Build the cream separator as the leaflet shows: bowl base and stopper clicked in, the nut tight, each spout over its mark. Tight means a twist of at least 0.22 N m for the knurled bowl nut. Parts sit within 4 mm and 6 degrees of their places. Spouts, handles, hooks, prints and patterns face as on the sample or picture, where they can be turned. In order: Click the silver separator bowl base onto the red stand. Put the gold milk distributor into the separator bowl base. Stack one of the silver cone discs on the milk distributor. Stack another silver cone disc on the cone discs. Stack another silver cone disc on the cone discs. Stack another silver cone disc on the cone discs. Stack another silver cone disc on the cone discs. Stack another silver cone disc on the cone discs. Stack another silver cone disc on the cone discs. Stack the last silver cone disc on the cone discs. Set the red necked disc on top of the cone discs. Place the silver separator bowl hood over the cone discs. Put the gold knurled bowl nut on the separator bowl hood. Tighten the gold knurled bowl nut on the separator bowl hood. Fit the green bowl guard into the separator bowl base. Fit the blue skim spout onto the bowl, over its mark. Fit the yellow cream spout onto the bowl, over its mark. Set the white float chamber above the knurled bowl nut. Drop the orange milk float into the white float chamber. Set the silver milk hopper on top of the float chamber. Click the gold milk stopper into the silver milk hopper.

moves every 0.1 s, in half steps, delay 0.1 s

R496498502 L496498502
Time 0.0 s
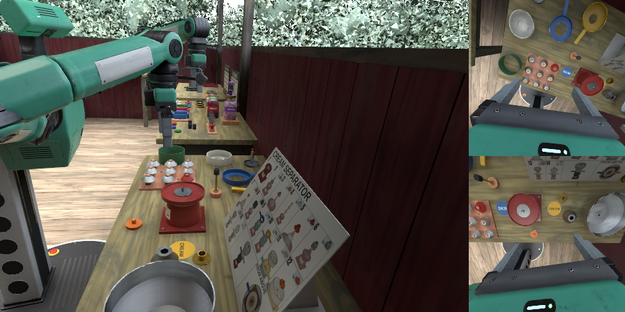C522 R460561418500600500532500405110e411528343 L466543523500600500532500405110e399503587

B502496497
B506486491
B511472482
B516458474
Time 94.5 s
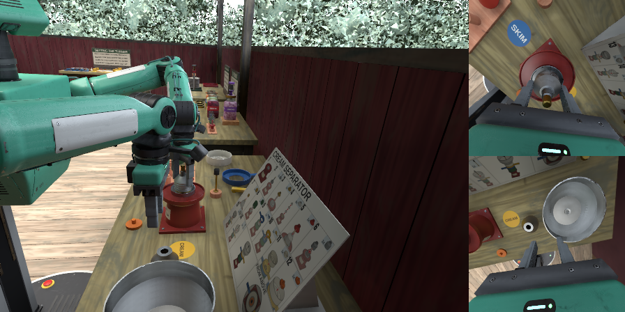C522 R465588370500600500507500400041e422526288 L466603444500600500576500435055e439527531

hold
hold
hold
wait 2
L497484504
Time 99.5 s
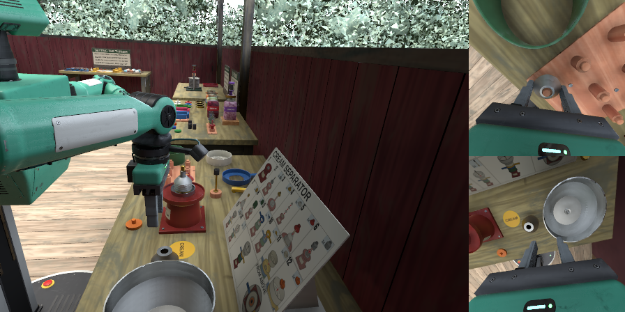C522 R465588370500600500507500400041e422526288 L416632537500600500576500435055e342556591

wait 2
L499484498
L499470498
L499458498
L502454495
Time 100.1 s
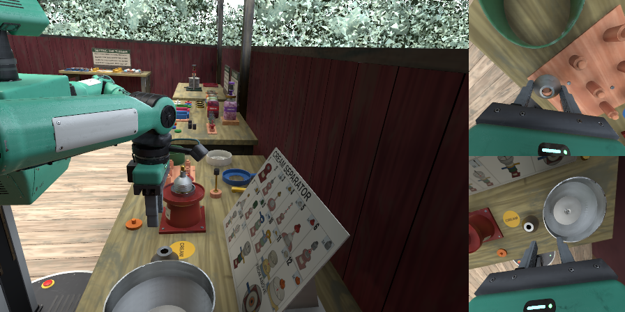C522 R465588370500600500507500400041e422526288 L416626537500600500576500435055e341556590

L516448483
L532444466
Re503502501 L546438448e589464500
L554434438
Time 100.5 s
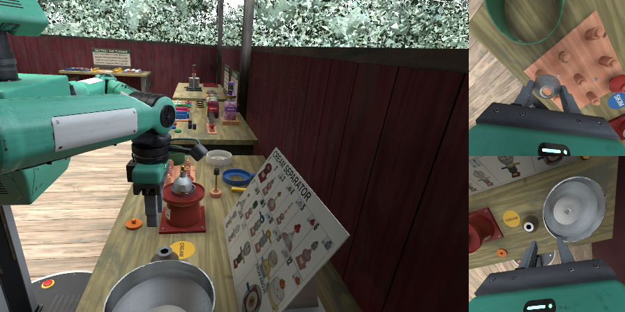C522 R465588370500600499507499400041e423526288 L423614529500600500576500435055e352552591

L558436431
L557440425
L555444421
L554446420e609446464
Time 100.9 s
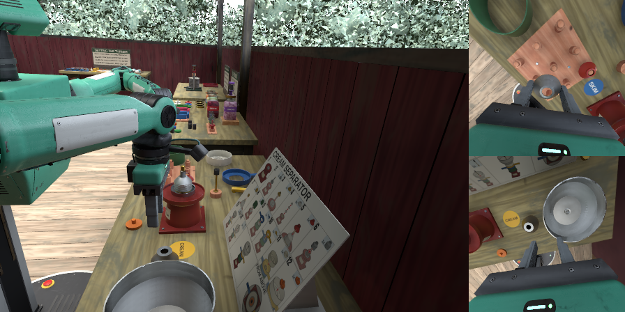C522 R465588370500600500507499400041e423526288 L434604516500600500576500435055e375542587

L553452418e607446454
L551454414e602450449
L549458413e597456443
L550460411
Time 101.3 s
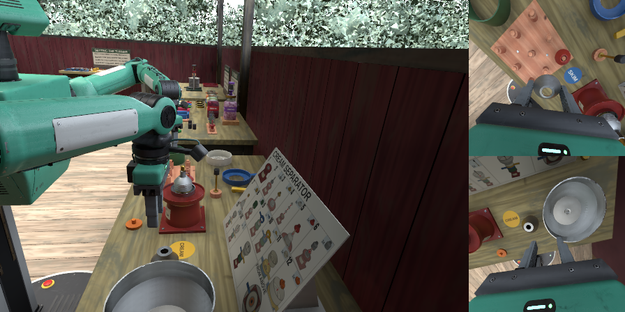C522 R465588370500600500507500400041e423526288 L445594499500600500576501435055e396531577

L548464407
L544468404
L542472404e580468422
L541476402e576470415
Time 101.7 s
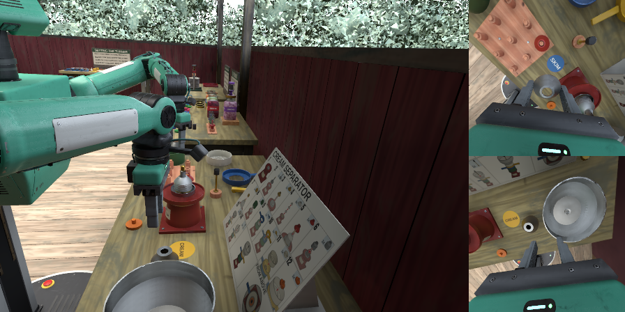C522 R465588370500600500507500400041e422526288 L456587476499600500576501435055e415524562

L538480401e571476414
L533486401
L529492401
L525496403
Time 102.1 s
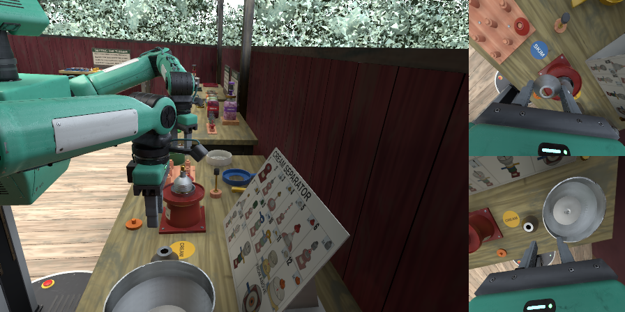C522 R465588370500600500507500400041e422526288 L463585458499600500576501435055e429520543

L517500422
L511504445e526498449
L505506473
L500506487
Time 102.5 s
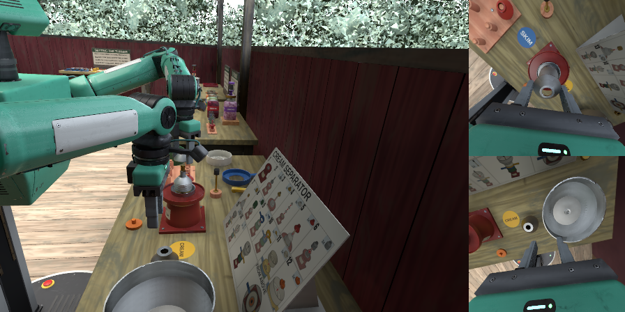C522 R465588370500600500507500400041e422527288 L466586445500600500576500435055e435519532

L498504496
hold
hold
hold
hold
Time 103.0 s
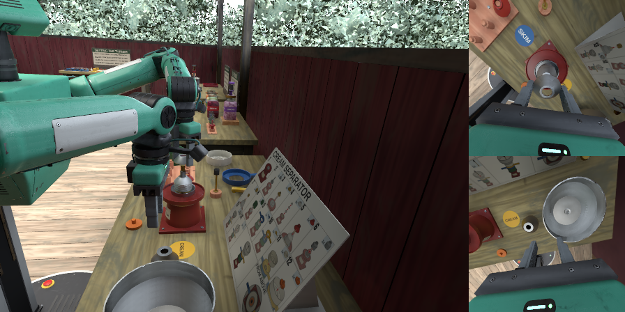C522 R465588370500600500507500400041e422527288 L466586444500600500576500435055e436520531

hold
L497498504
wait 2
L496498502
hold
L496502502
L496512502
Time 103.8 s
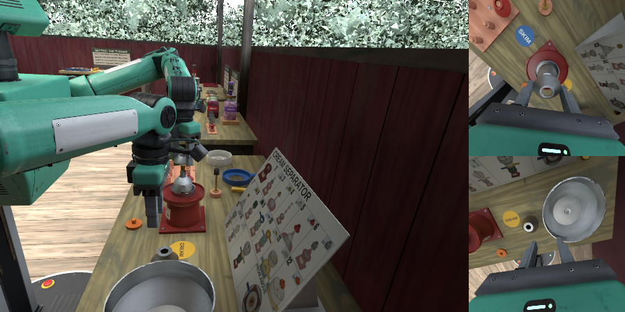C522 R465588370500600500507500400041e422527288 L466586444500600500576500435055e435520532

L496524502
L498540501
L498550501
L498552501
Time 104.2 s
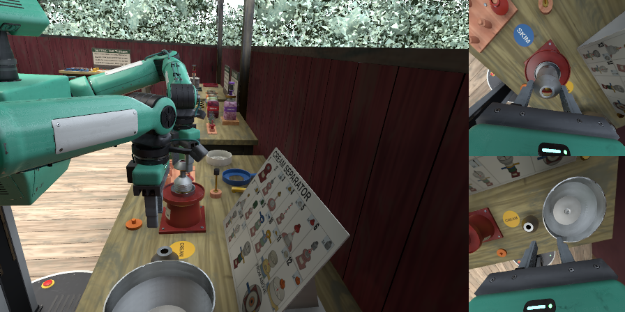C522 R465588370500600500507500400041e422527288 L466596444500600500576500435055e437524531

L496544502
L498532501
L498518501e504502494
Le502498495
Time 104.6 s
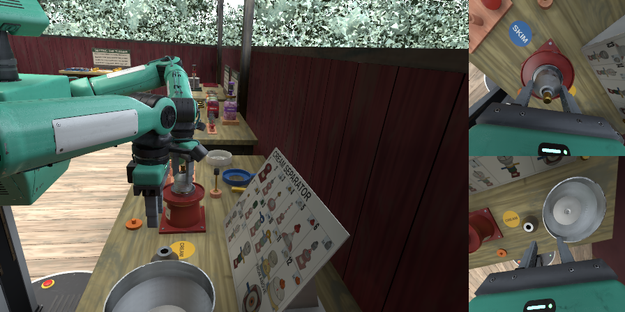C522 R465588370500600500507500400041e422527288 L466602444500600500576500435055e438527531

L496500502
hold
hold
L499498503500500500515
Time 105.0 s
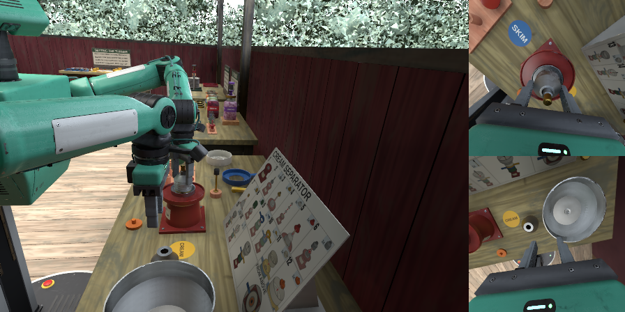C522 R465588370500600500507500400041e422527288 L466602444500600500576500435055e438527531

hold
hold
hold
hold
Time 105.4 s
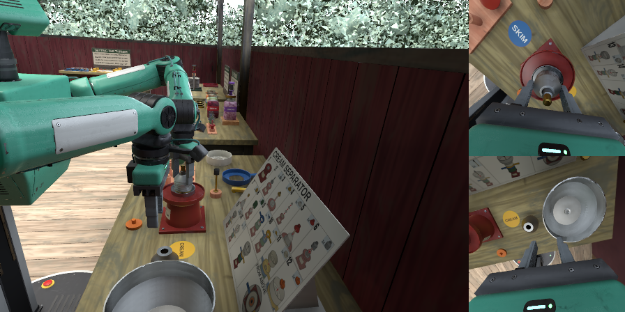C522 R465588370500600500507500400041e422527288 L466602444500600500576500435070e438527531

hold
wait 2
L498484501
L498468501
L502462508
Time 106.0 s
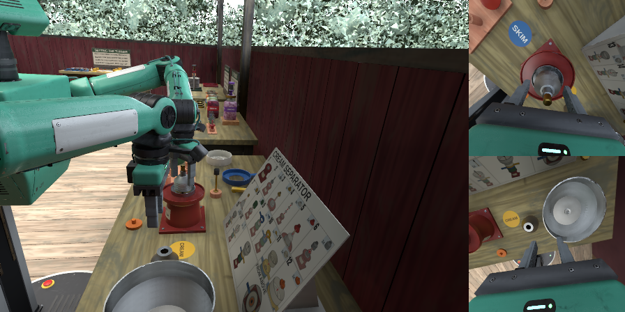C522 R465588370500600500507500400041e422527288 L466600444500600500576500435070e438526531

L505468520
L516482550
L524496580
L522514603e464516571
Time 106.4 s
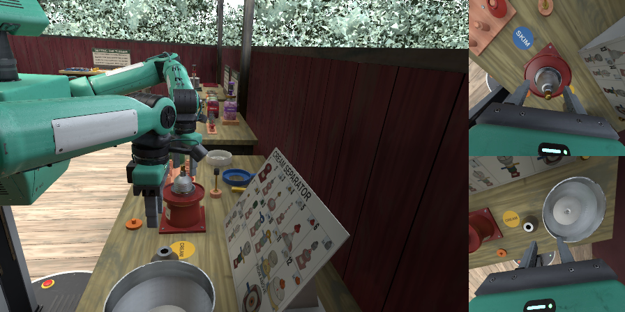C522 R465588370500600500507500400041e422527288 L469595453500600500576500435070e434526539

L515526611e458520577
L503536610e453526577
L493544608e451534576
L484550606e445534574
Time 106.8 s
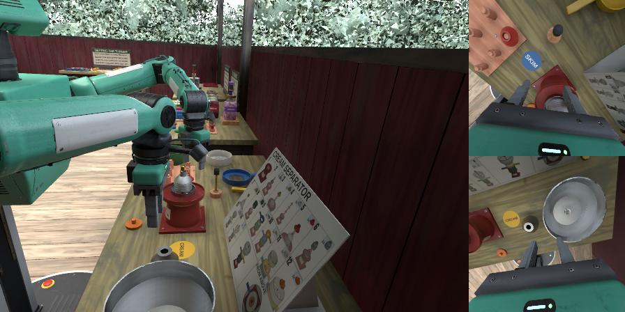C522 R465588370500600500507500400041e422527288 L471602476500600500576500435070e424531555

L475552602e442530569
L467556599
L462558590
L459562576
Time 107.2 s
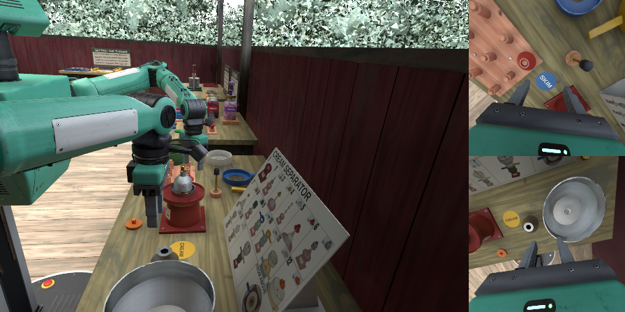C522 R465588370500600500507500400041e422527288 L466613494500600500576500435070e411538569

L460560560
L473554536
L487546515
L497540504e509512496
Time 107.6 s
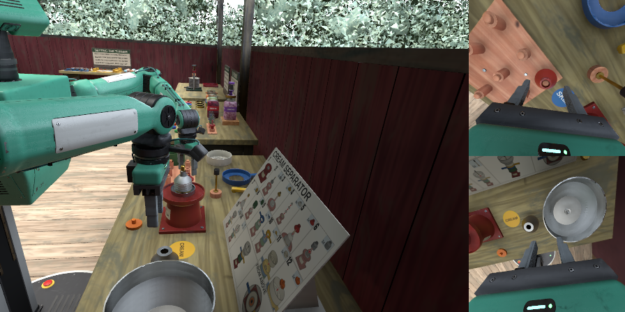C522 R465588370500600500507500400041e422527288 L459625505500600500576500434070e404544575

L500536500
L499526498
L497516499
L498506501
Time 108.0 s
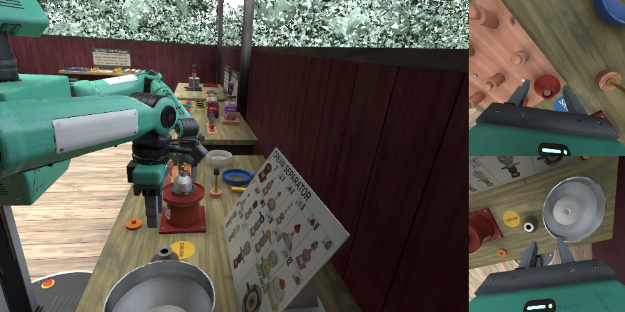C522 R465588370500600500507500400041e422527288 L459632505500600500576500435070e406546574

hold
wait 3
L499498498
hold
L499498498
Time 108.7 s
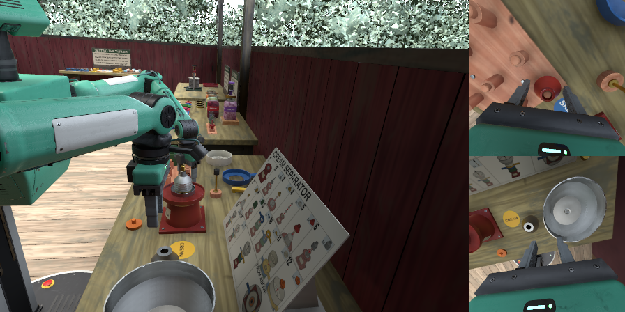C522 R465588370500600500507500400041e422527288 L460632505500600500576500435070e406546574

hold
hold
L497498499500500500482
hold
hold
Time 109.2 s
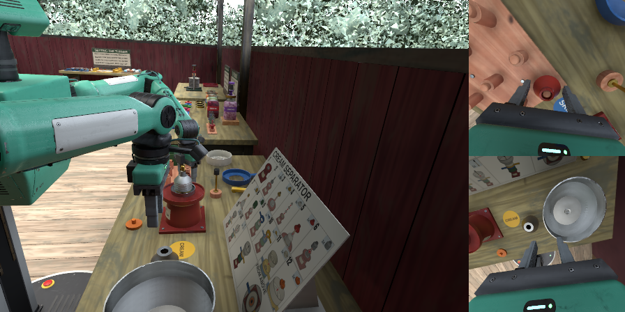C522 R465588370500600500507500400041e422527288 L459632505500600500576500435055e406546574

hold
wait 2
L500484500
L500468500
L499454498
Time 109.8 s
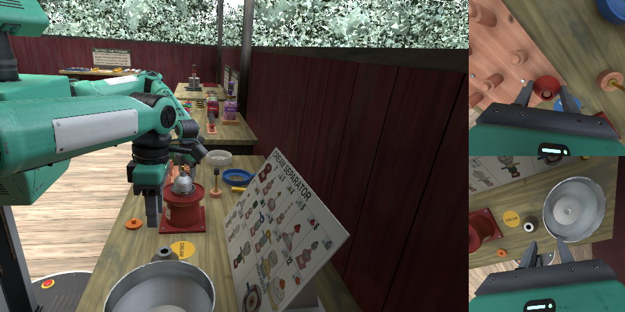C522 R465588370500600500507500400041e422527288 L460629505500600500576500435055e405545574

L498444492
L501430475e510466488
L505418455e522456478
L505414437
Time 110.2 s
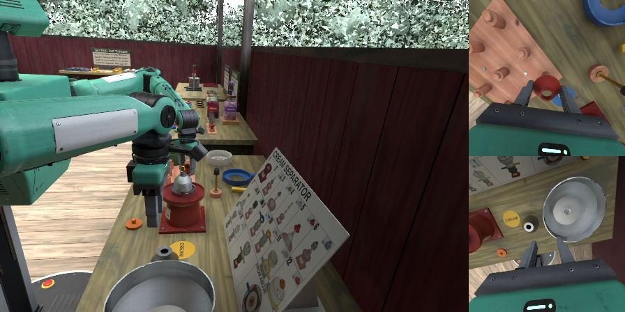C522 R465587370500600500507500400041e422526288 L460618501500600500576500435055e407538572

L505416428
L506418421
L508422418
L507428411e549452438
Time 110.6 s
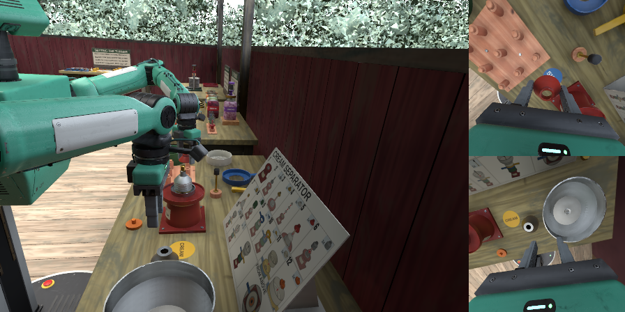C522 R465588370500600500507500400041e422527288 L462599484500600500576500435055e415530563

L508436409
L508444403
L508452400
L509466397
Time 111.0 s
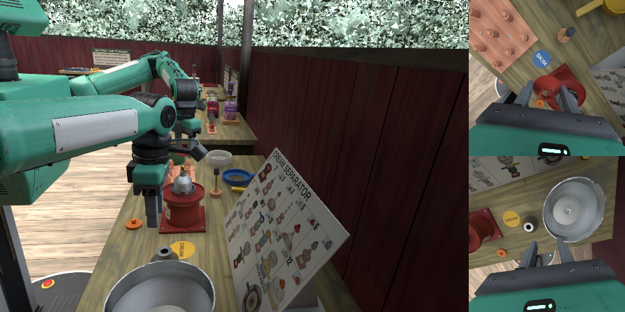C522 R465588370500600500507500400041e422527288 L463588466499600500576501435055e426521548

L508478400e547478414
L506492417499500498500
L503500443
L500508469
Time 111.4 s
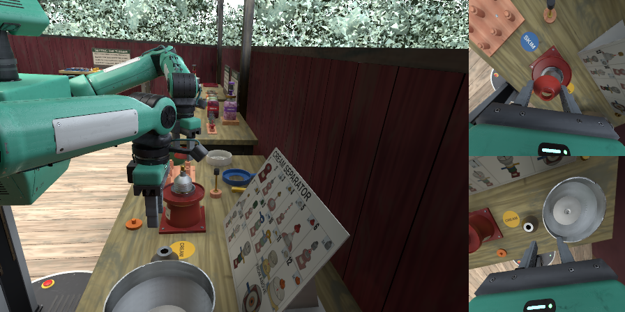C522 R465588370500600500507500400041e422526288 L465585447500600501576501435055e434518533

L500508487
hold
hold
L498500501
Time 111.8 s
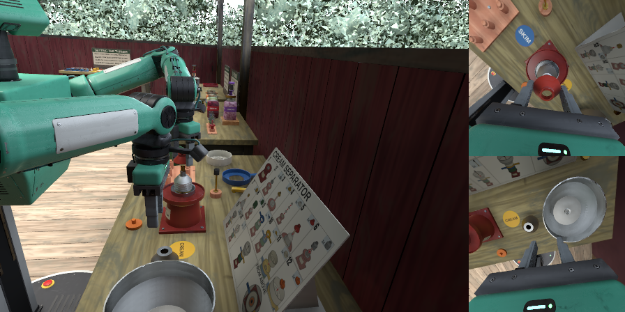C522 R465588370500600500507500400041e422526288 L466586444500600500576500435055e435519531

hold
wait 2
L497498504
hold
L497498504
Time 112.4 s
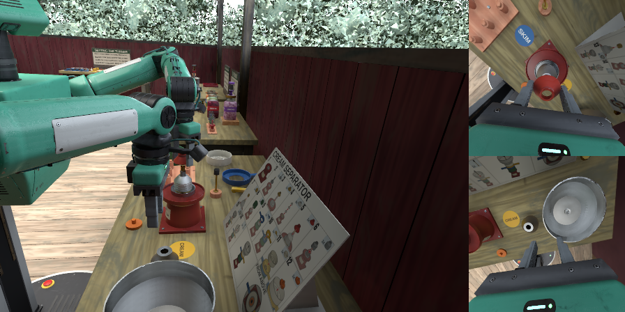C522 R465588370500600500507500400041e422526288 L466586444500600500576500435055e435519531

hold
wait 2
L498510501
L498522501
L499538503
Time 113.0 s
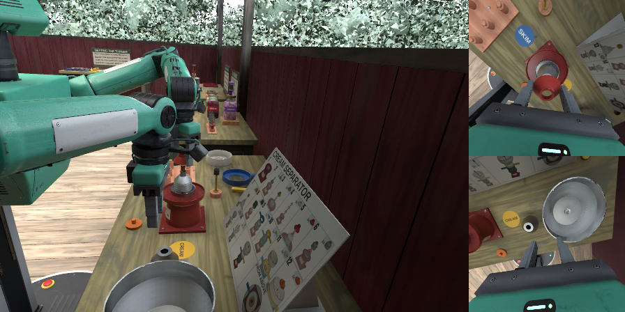C522 R465588370500600500507500400041e422526288 L466588444500600500576500435055e436520531

L497548504
L496550502
L498542501
L498528501
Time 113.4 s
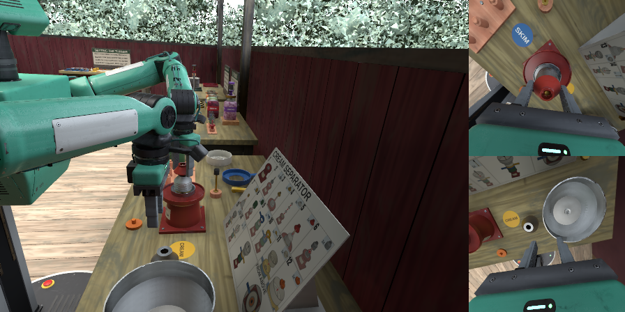C522 R465588370500600500507500400041e422526288 L466598444500600500576500435055e438525531

L496516502e503504496
L496506502
hold
hold
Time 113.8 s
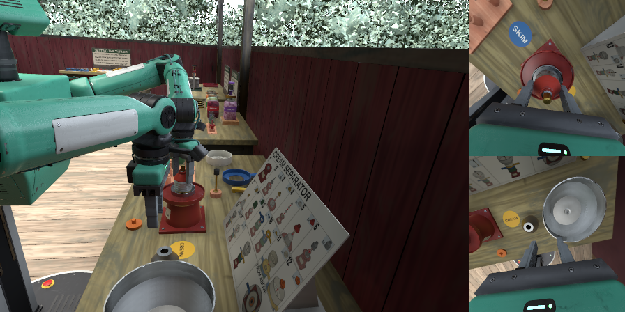C522 R465588370500600500507500400041e422527288 L466601444500600500576500435055e438526531

L498498501500500500515
hold
hold
hold
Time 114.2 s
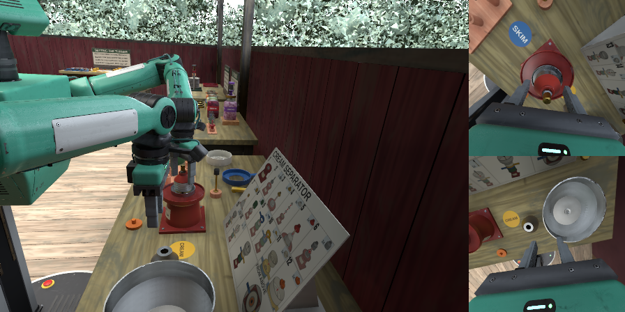C522 R465588370500600500507500400041e422527288 L466601444500600500576500435070e438526531

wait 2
R497510508500502500540 L499484503500500500497
R498522514500506500540 L497466504
R497534521500516500540 L497442508
R498542528500526500525 L496426515
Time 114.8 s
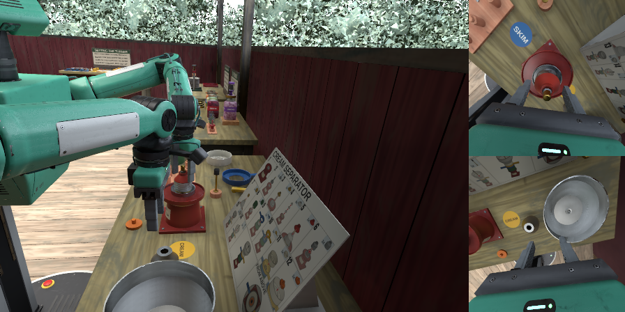C522 R465591372500600500504500400073e425527289 L466597445500600500576500435067e437523532

R497546530500534500500e529494523 L494428541
R497544530502536499500 L487446569
R498542532502538499500 L483474596e450494579
R498542532500538500500 L480494608e443506588
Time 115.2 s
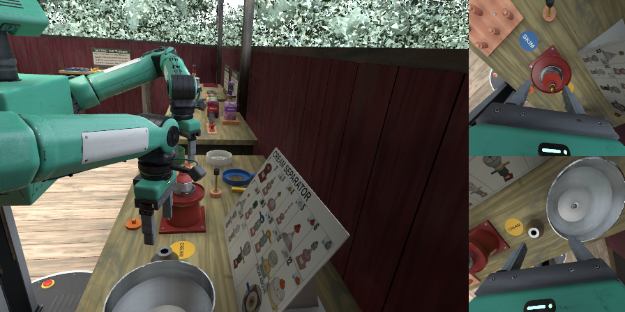C522 R465602378500600500477500403087e431527294 L464584457500600500576500435067e428519543

R500542531499536498500 L478510614e440518590
R499544530499536498500 L477520612e436528587
R497544526500536500500 L476528610e434532582
R498542523500532500500 L475530608e431534577
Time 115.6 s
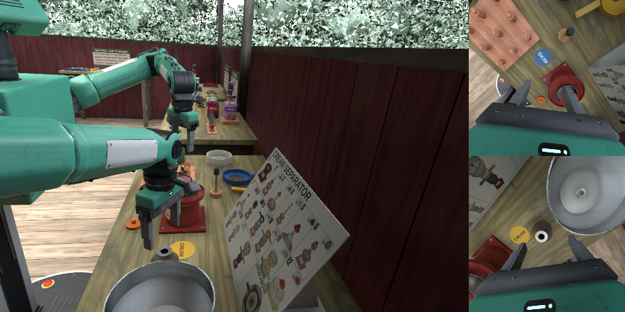C522 R465610384500600500455500411087e438527300 L460587478500600500576500435067e415524561

R499540516502524499500 L475532608e426536572
R498534510502516499500 L475534606e424540567
R498524505 L475536604e421540561
R499514503 L475536604e420540555
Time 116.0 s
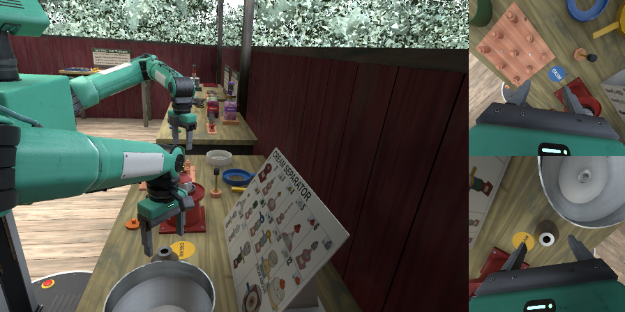C522 R465618387500600500441500419087e441530303 L455594500500600500576500435067e398532576

L474538605e418540550
R497500499 L474538605e417540544
L473540603e418540536
L475542602e418542532
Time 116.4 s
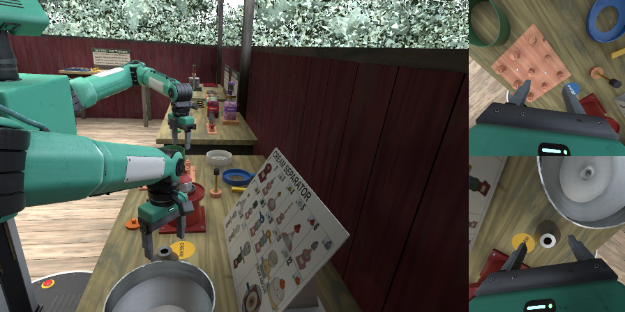C522 R465619387500600501441500419087e441530303 L450603525500600500576500435067e380540586

L474542600e421538526
L472542601e424530518
L472542601
L473540594
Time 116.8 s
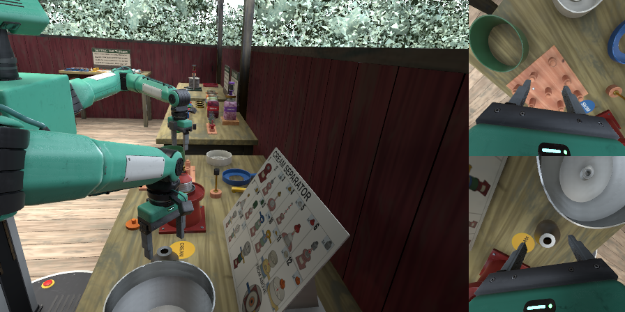C522 R465620387500600501441500419087e441531303 L445612543500600500576500435067e362548590

L476532574
L483526551
L490516529
L495510516
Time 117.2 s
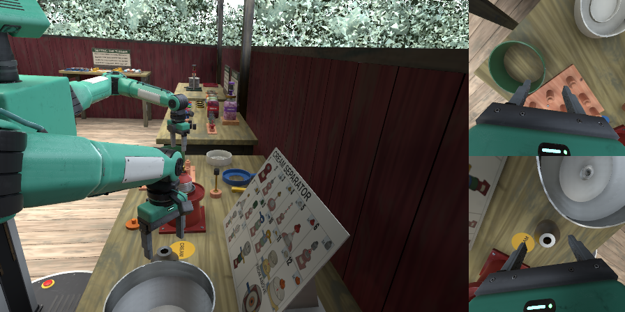C522 R465619387500600501442500419087e441531303 L441619558500600500576500435067e354552591

hold
hold
L499498498500500500500
hold
hold
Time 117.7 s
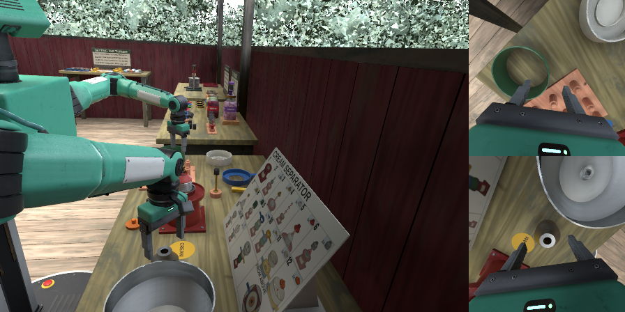C522 R465619387500600501442500419087e441531303 L440620559500600500576500435067e354552591

hold
R498500496 L498498496
L499498494
hold
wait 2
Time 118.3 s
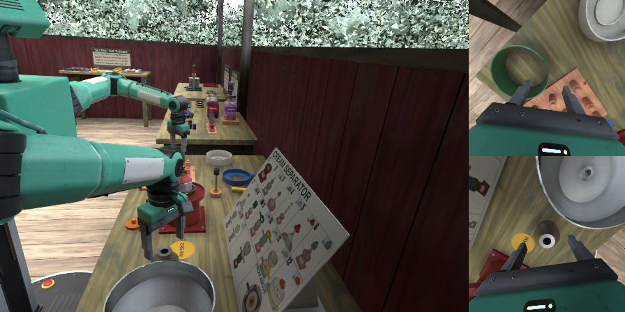C522 R465620387500600501442500419087e441531303 L441620558500600500576500435067e354552591

R496510500
R493522504
R493544504
R496558500
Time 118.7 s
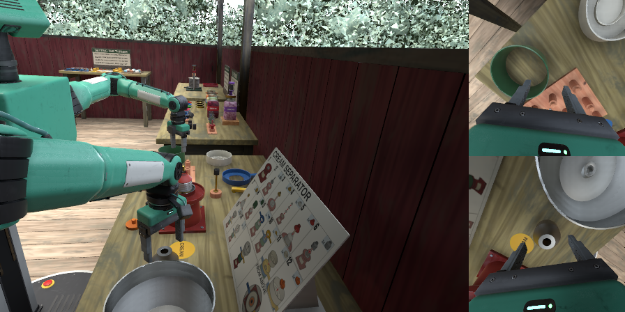C522 R464626387500600500442500419087e443533304 L441620558500600500576500435067e354552591

R497558499e517538507
R499548498499500498500e513544505
R499532498e508536503
R499518498
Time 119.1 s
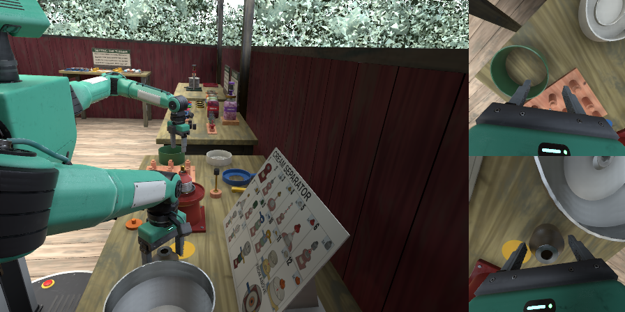C522 R464635387500600500441500419087e445541305 L441620558500600500576500435067e354552591

R499506498
hold
hold
hold
R500498500500500500477
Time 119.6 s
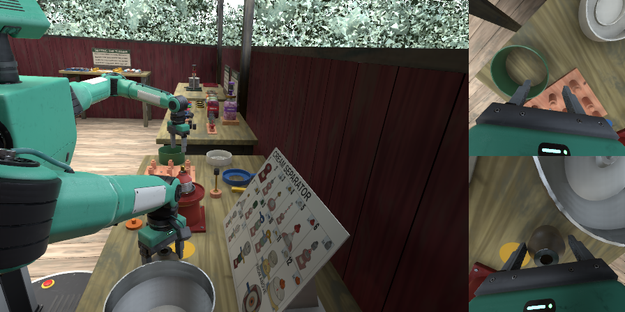C522 R464636387500600500442500419087e445542305 L441620558500600500576500435067e354553591

hold
hold
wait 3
R497484499
R496468502
